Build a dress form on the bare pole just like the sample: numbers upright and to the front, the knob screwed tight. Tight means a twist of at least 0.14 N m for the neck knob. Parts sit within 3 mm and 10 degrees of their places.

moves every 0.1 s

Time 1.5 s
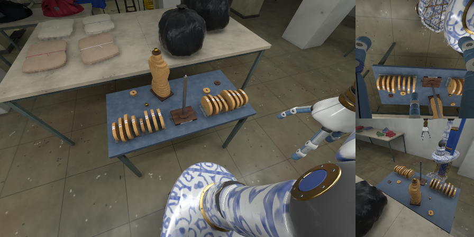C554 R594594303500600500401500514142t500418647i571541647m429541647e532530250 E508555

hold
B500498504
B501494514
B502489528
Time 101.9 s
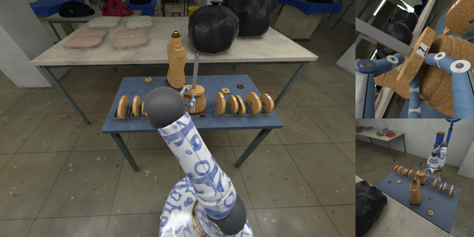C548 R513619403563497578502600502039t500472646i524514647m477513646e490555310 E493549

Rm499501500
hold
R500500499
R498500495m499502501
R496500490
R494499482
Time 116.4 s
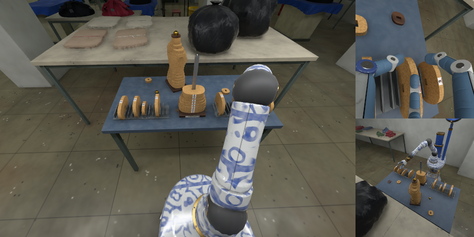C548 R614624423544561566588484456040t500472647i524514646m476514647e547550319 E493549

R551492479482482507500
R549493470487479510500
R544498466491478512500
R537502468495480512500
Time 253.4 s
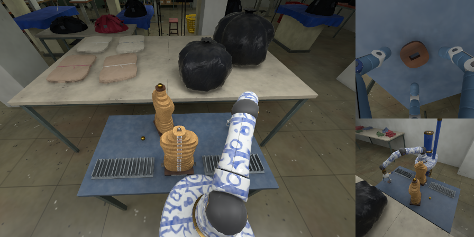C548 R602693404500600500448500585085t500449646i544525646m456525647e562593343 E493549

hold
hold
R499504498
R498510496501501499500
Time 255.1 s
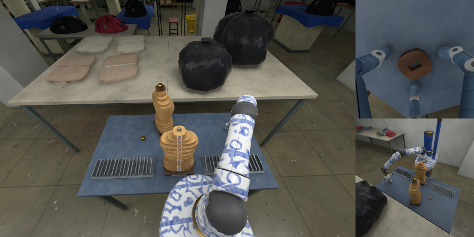C548 R601700403500600500449500586086t500449646i544525646m456525646e562596344 E493549

hold
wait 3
R501499500
Rt500503500i497499500m503499500
Rt500505500i495498500m505498500
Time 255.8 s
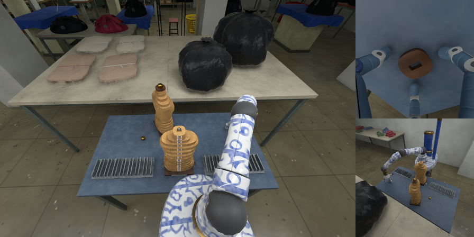C548 R601700403500600500449500586083t500451646i543525646m457525646e562596344 E493549

Rt500505500i495497500
Rt500505500i496497500m504497500
Rt500505500i496497500m504497500
Rt500505500i496498500m504497500
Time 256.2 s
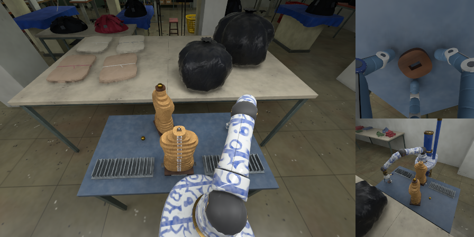C548 R601700403500600500449500586071t500457646i538522646m462522647e562596344 E493549

Rt500505500i496498500m504498500
Rt500505500i496498500m504498500
Rt500504500i496498500m504498500
Rt500504500i496498500m504498500
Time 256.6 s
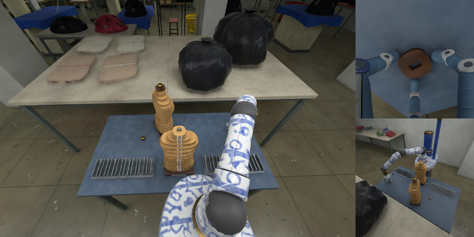C548 R601700403500600500449500586061t500463646i533519646m467519647e562596344 E493549

Rt500504500i496498500m504497500
Rt500504500i496497500m504497500
Rt500504500i496497500m504497500
Rt500501499i498498499m503499499
Rt500506498i491495497m509495497
Rt500512497i485492495m515491495
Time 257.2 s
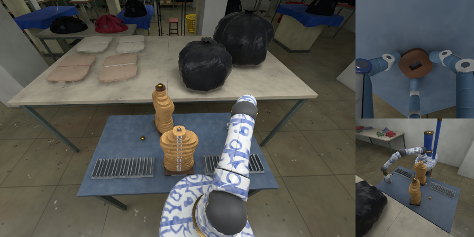C548 R601700403500600500449500586053t500466646i530517646m470517646e562596344 E493549

Rt500514496i483491494m517490494
hold
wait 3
R499500499
hold
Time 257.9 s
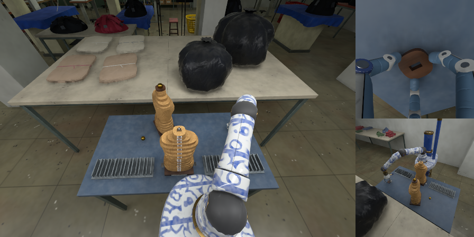C548 R601700403500600500449500586051t500467646i529517646m471517646e562595344 E493549

R499499500
hold
hold
R500494500
R499486499
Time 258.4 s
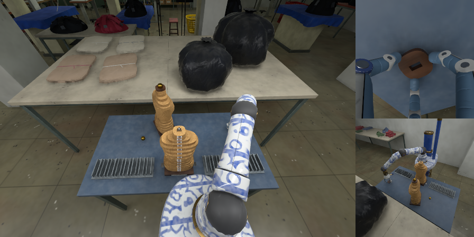C548 R601699403500600500449500586051t500467646i529517646m471517646e562595344 E493549

R494475497
R487466495499500499500
R477459491497501499500
R468456488496501499500
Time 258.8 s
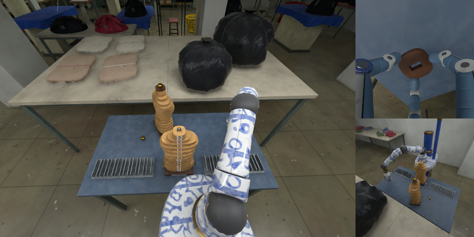C548 R595685401501600499450502586051t500467646i529517646m471517646e556582341 E493549

R461454484496501499500
R458454481495501499500
R456456480495501499500
R456457479496501499500
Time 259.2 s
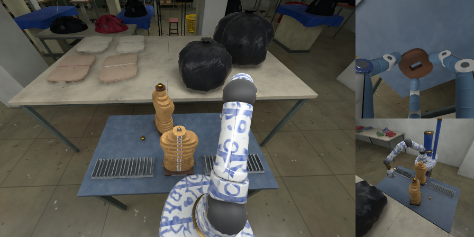C548 R578665393504600494451507587051t500467646i529517646m471517646e542563333 E493549

R456457477497501499500
R456458475497501499500
R456459474e474471466
R457459474
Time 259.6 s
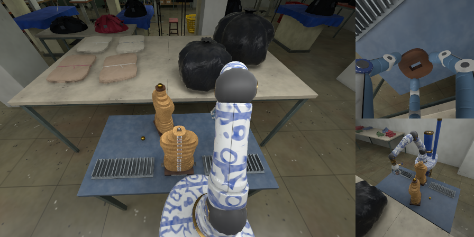C548 R559647382505600492452509587051t500467646i529517646m471517646e530548319 E493549

R457459472
R458460471499500500500
R458460470
R459461469500499501500
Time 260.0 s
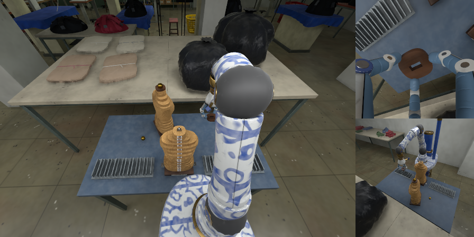C548 R540629370505600493452509587051t500467646i529517646m471517646e526537299 E493549

R459461467501499502500
R460461466501499503500
R460462465501499503500
R460464465501498503500
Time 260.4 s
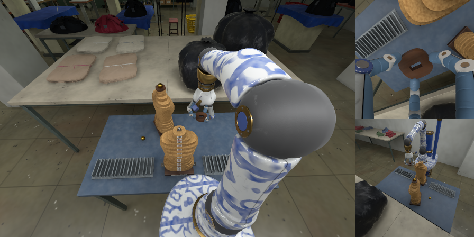C548 R522613356502600496450505587051t500467646i529517646m470517646e530532279 E493549

R458466464502498503500
R457471464502498502500
R461482468501498501500
R466494475
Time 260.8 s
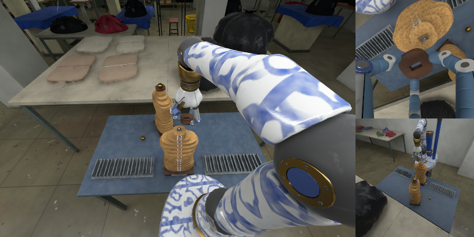C548 R505601341500600500447500585051t500467646i529517646m470517646e535531265 E493549

R478502485
R490506493
R497505498500499501500
Rm516489494
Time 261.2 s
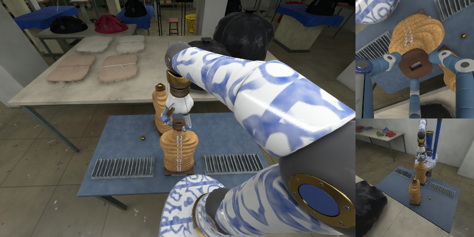C548 R499602336500600500447500585051t500467646i529517646m470517646e536531264 E493549

hold
hold
R501502500
R501505500500501499500
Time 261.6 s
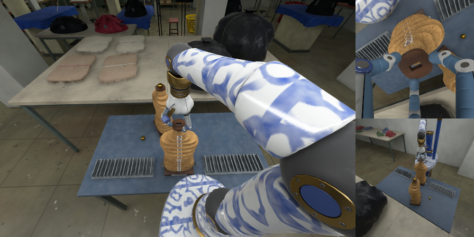C548 R499603336500600500447500585051t500467646i529517646m470516646e536531264 E493549

R501507501
R500508501
R500509500501500500500
R500509500
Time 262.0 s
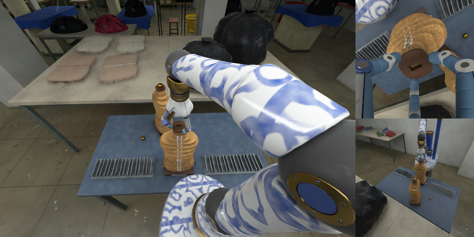C548 R499607336501600501447500585051t500467646i529517646m470516646e535531264 E493549

R500509500
R500509500
R500508500
R500505500t500510497i489493496m512493496
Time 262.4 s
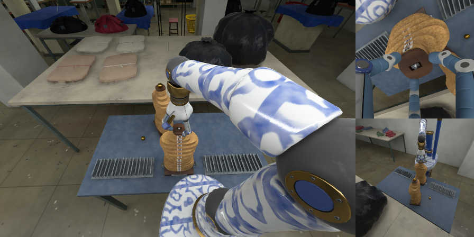C548 R499611336501600501447500585051t500467646i529517646m470516646e535531265 E493549

R500503501t500503499i496498499m504498499
Rt500499500i500501500m499500500
Rt500499500i501501500m499501500
Rt500499500i501501500m498501500
Rt500498500i502501500m498501500
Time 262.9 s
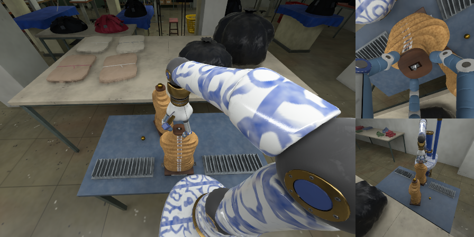C548 R499611337501600501447499585056t500464646i531518646m468517646e535531265 E493549

Rt500495500i505503500m495503500
Rt500488500i509506500m492506500
Rt500491500
hold
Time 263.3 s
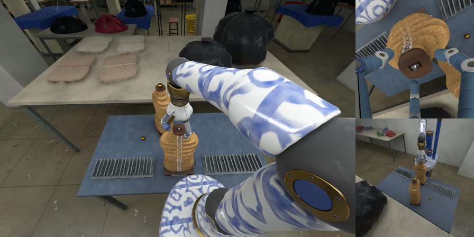C548 R499611337501600501447499585075t500454646i539523646m461522646e535531265 E493549

hold
Rm499501500
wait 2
R500494500t500506500i495497500m505497500
R500487500t500511500i491494500m509495500
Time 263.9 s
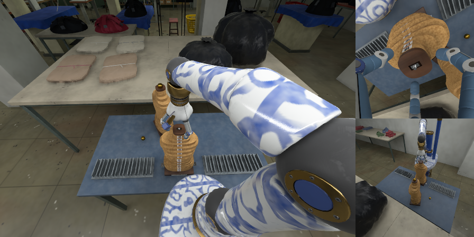C548 R499610337501600501447499585075t500455646i539523646m461523646e535531264 E493549

R500480504501496503500t500504500i495497500m505497500
R499475509501492506500t500501500i500499500m501499500
R494478518502486509500t500503500i497498500m503498500
R488488527502481512500t500506499i494497499m506496499
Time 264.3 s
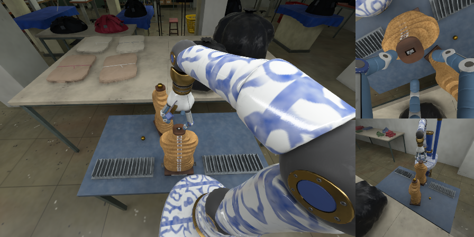C548 R497601341492600503437493578063t500461646i534520646m466520646e535531265 E493549

R479502533502478511500t500501500i499500500m501499500
R471515535501476509500t500502500i498499500m503498500
R464529532500476506500t500500501i500500501m499501501
R460538528500477503500
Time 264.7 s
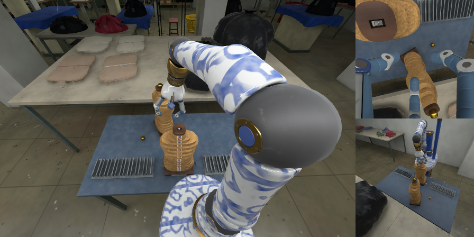C548 R485606355479598497416483552055t500464646i531518646m469517646e526532281 E493549

R459543522501478501500
R459546518502479501500
R460548516502479500500
R461549515502480499500
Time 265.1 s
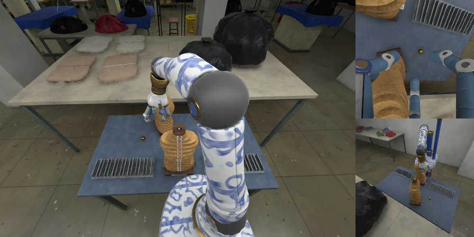C548 R468626363481598491404483522056t500464647i531518647m469518647e512539299 E493549

R462550514503481498500
R463551514504481497500e467528528
R466552515505481497500e466531526
R469554517505481497500
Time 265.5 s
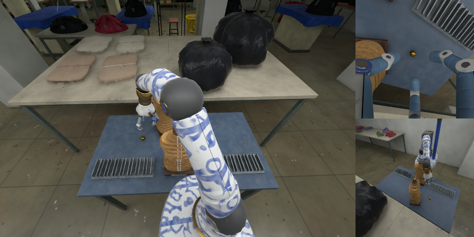C548 R452648370488599490401487492056t500464647i531518647m469518647e498552312 E493549

R472555518506482496500
R475556519507483496500
R477556517507484496500
R480555516506486496500
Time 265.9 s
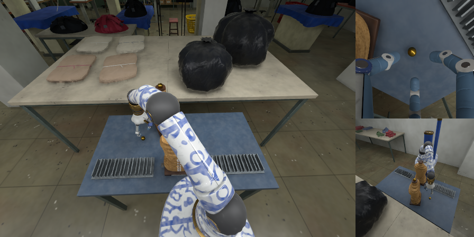C548 R442672378496600496406495465056t500464647i531518647m469518647e486570323 E493549

R485550512505489497500
R491543507504493498500
R496529503
R499516500
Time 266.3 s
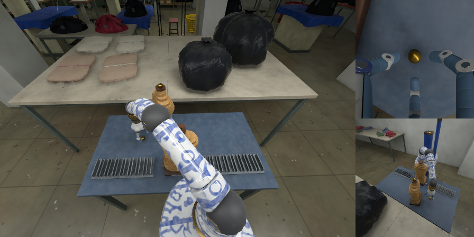C548 R437691382501600500411500455056t500464647i531518647m469518647e480585327 E493549

R500507499
hold
R500500500500500500500
hold
hold
